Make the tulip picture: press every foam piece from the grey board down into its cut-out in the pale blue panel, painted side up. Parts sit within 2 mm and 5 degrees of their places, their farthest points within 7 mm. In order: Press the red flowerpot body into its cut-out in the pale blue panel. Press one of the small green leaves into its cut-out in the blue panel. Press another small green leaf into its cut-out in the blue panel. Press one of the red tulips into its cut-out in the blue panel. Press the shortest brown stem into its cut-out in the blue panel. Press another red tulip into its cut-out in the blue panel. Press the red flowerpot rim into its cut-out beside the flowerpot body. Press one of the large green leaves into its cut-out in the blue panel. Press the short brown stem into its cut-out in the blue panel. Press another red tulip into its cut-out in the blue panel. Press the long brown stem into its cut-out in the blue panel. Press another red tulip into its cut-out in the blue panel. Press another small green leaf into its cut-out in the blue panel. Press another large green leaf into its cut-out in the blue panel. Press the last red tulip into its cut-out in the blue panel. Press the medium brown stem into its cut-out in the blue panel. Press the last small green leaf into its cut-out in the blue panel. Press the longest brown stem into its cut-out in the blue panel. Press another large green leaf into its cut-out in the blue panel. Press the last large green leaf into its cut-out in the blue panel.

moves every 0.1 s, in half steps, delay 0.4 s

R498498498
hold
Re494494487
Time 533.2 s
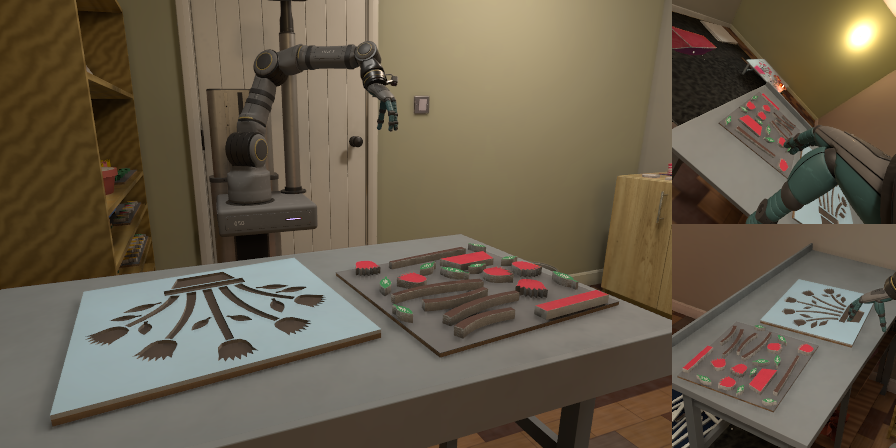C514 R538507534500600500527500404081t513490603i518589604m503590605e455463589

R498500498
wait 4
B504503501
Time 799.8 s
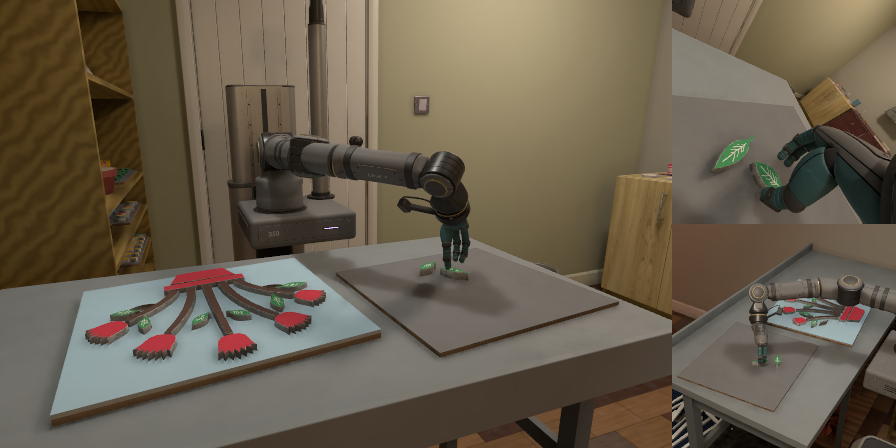C514 R563573452500600500561500579038t513514604i517565605m504565605e489521478

hold
hold
hold
R498498500
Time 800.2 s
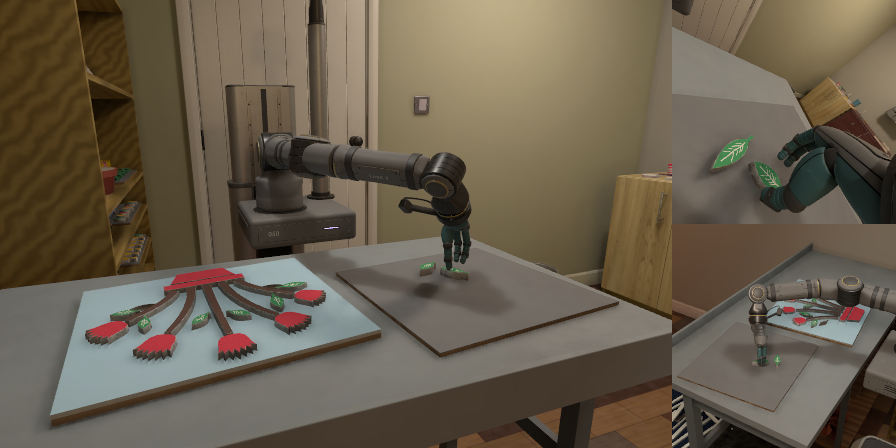C514 R563573452500600500561500579038t513514604i517565605m504565605e489522478

hold
R496498499
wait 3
R500506502t500503500i500498500m500498500
R500514502t500508500i500492500m500492500
R500522502t500506500i500494500m500494500
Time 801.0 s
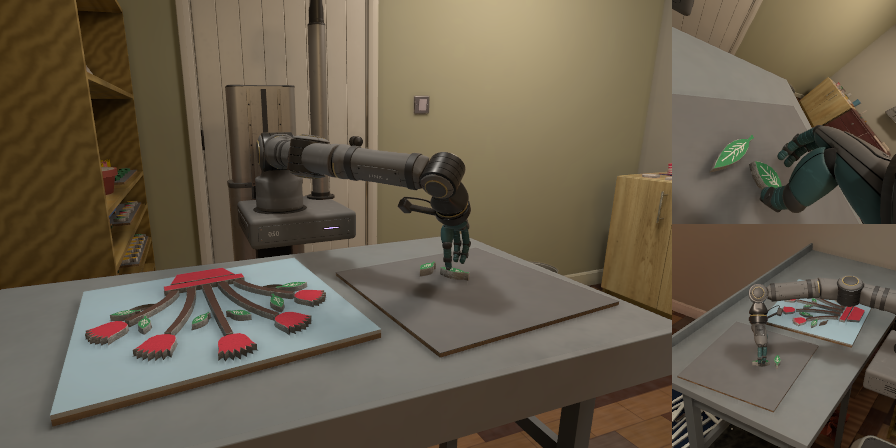C514 R563573452500600500561500579038t513514604i517565605m504565605e489521478

R498524502t500503500i500499500m500501500
R498520500i500499500m500499500
R498514500500500498500t500503500i500496500m500496500
R498508500i500496500m500496500
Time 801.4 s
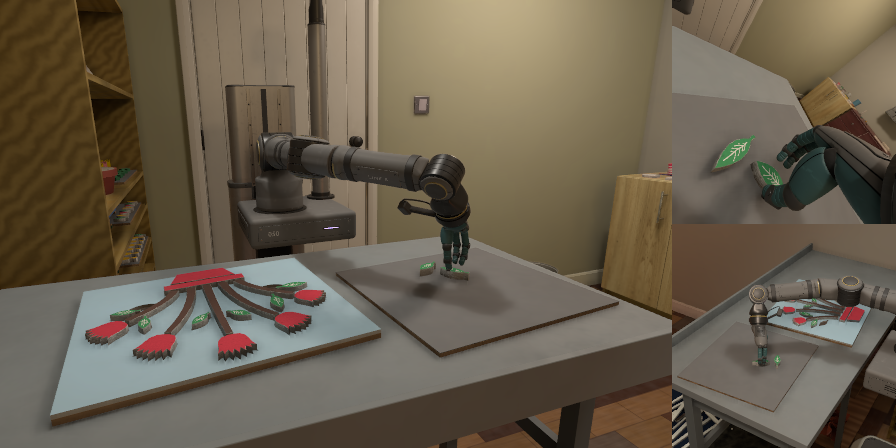C514 R563575452500600500561500579027t513520604i517559605m504559605e489522478

Rt500504500i500496500m500496500
Rt500501500i500499500m500500501
R500500500t500502500i500499500m499500500
Rt500503500i500498500m500499500
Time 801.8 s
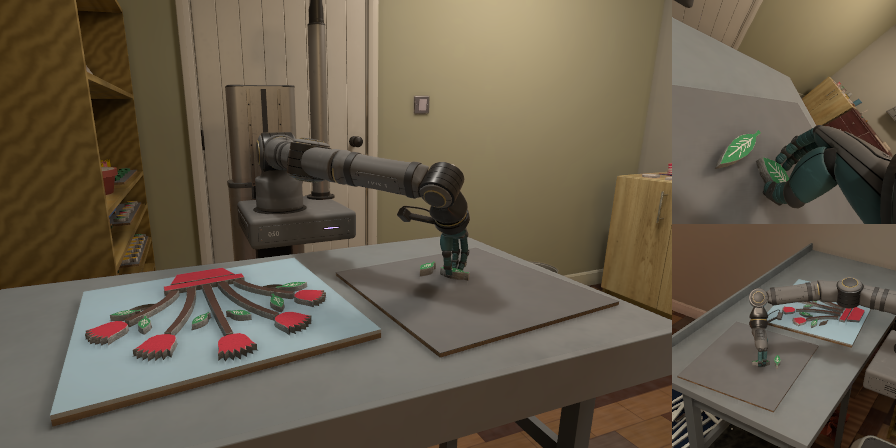C514 R563578452500600500561500579022t513522604i517556605m504557605e489523478

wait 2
Rt500503499i500497499m500498499
R498498500
R498484500m500499500
R496468499500502500500
R488450498500512500500
R478442497500524500500e435468480
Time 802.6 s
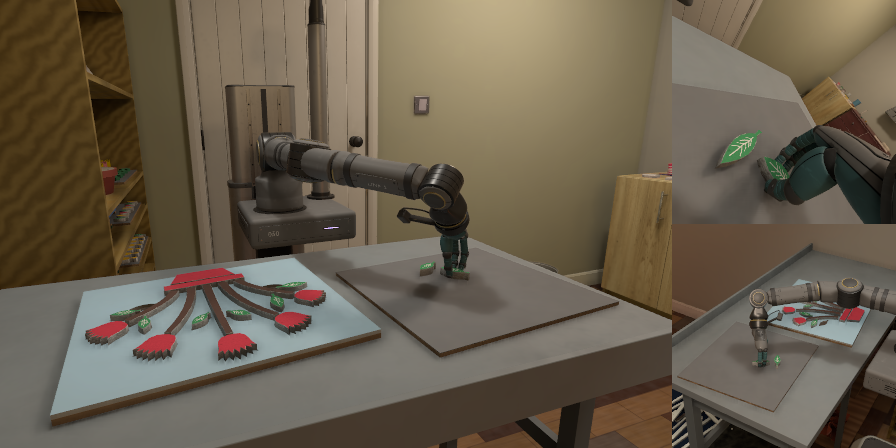C514 R563578452500600500561500579019t513523605i518554605m503555605e489524478

R460446494500536500500
R446456493500544500500
R436470493500548500500
R432478492500552500500
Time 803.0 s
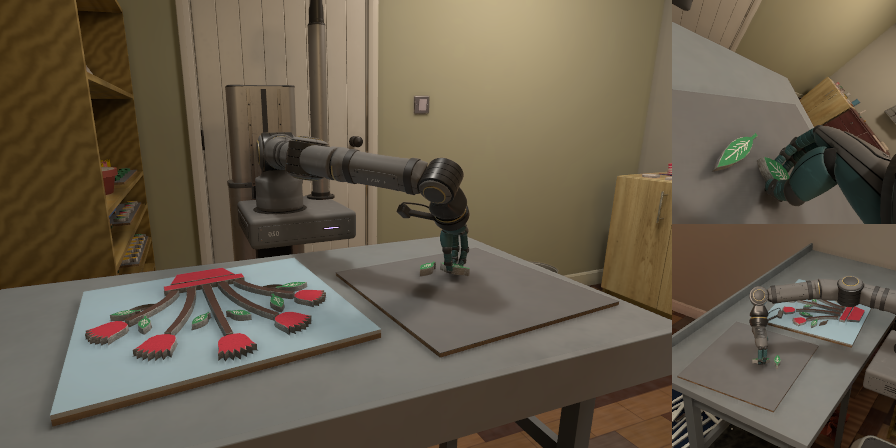C514 R562573452500600500563500578019t513524604i518554605m503555605e485520477

R428488491500552500500
R428494491502552500500
R426498491502552498500
R426498491502552498500e405468523
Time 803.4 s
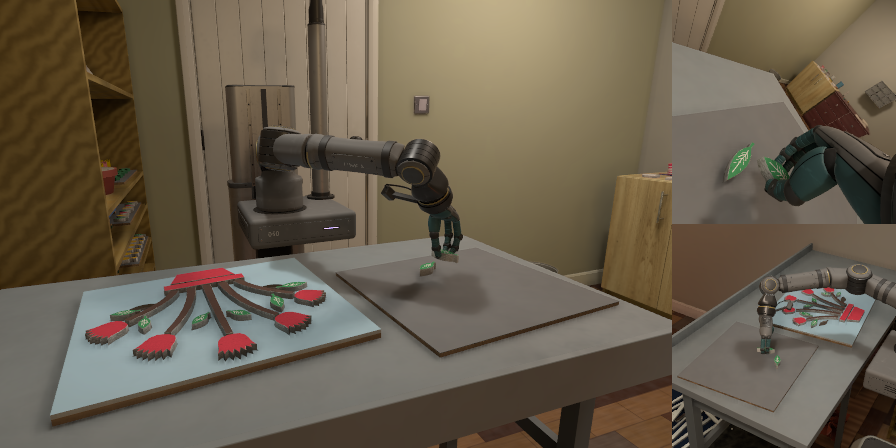C514 R555567451500600499579500561018t513524604i518554605m503555605e467514474

R426498491500552500500e410464530
R428498491500552500500
R428500491500552500500
R428500491500552500500
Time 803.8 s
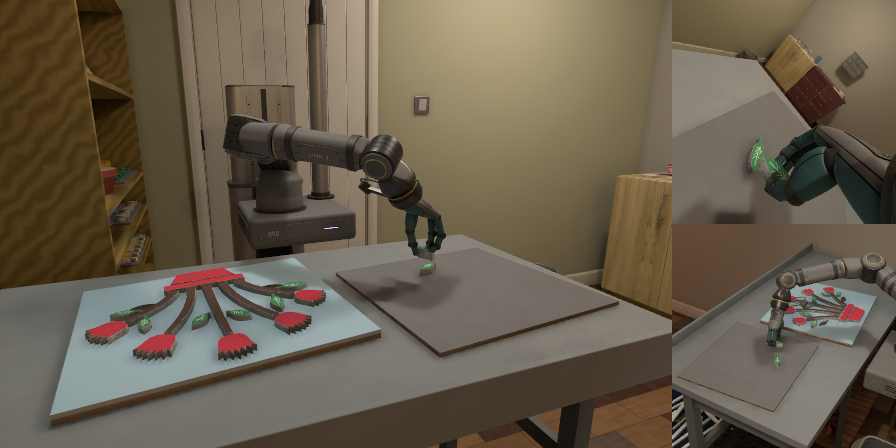C514 R544566449500600500593500536018t513524604i518554605m503555605e451508476

R429500489502552500500
R429500489502552500500
R429500489500552500500
R426500491500552500500
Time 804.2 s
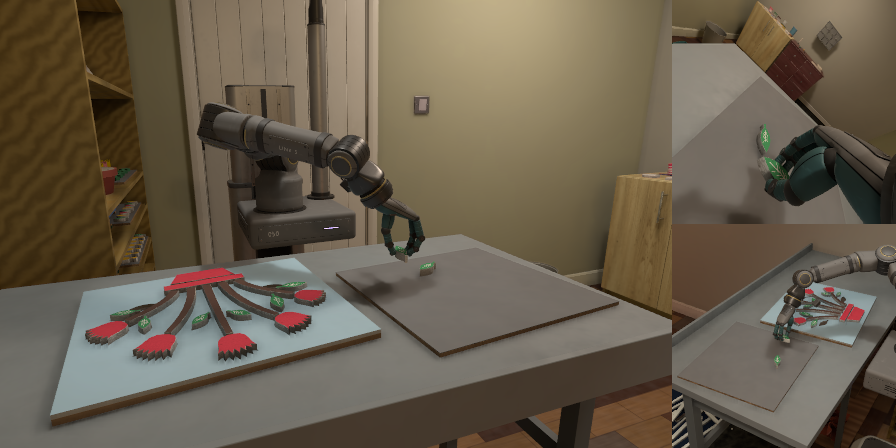C514 R532566448500600499600500509018t513524604i518554605m503555605e439502482

R426500491500552500500
R428498491500552500500
R429500489500552500500
R429500489500554500500
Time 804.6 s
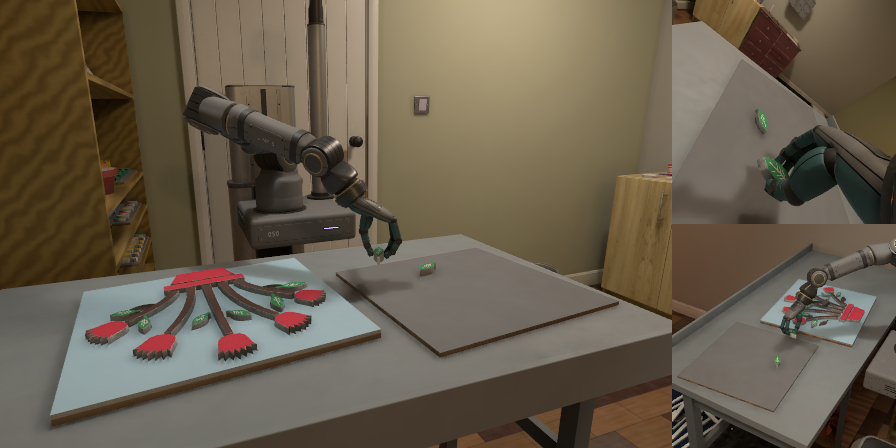C514 R521566446500600500598500480018t513524604i518554605m503555605e432492490

R429500489500554500500
R429498489500552500500
R427498489502552500500
R427500489502552500500
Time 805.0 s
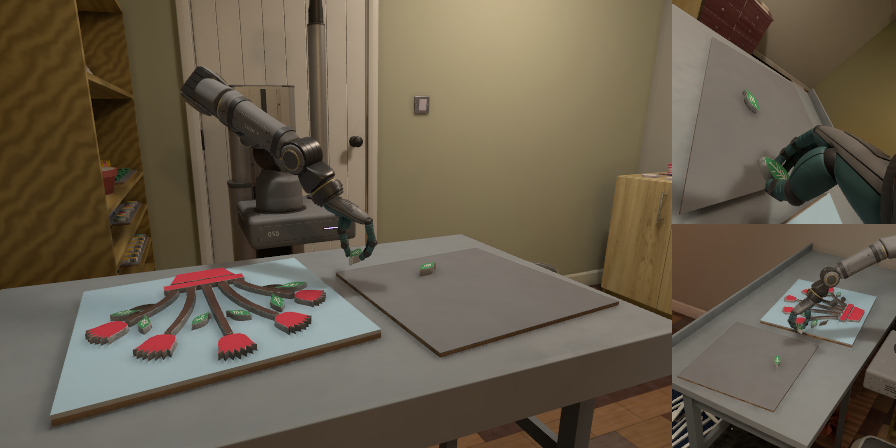C514 R510566445500600500589500454018t513524604i518554605m503555605e432481499

R427500489502552500500
R429500489502552502500
R429502489504552503500
R429504489504552503500
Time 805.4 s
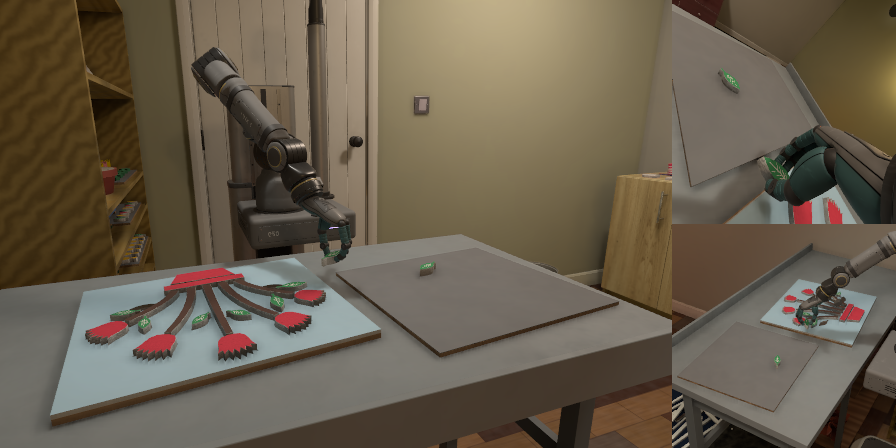C514 R499566443500600500572500430018t513524604i518554605m503555605e437471508

R431508488504552501500
R433514490504552503500
R441518490500548502500
R453518492496542501500
